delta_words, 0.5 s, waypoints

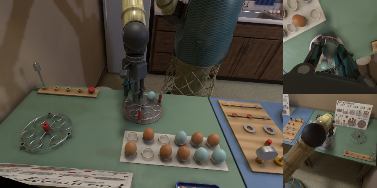R -7 410 517, 0 100 -2, -72 1 69, 41. Base. Camera 541, 4 62 78, 100 -6 0

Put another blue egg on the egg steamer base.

R left 18 up 2 away 60 tipaway 1 ccw 15 close 2
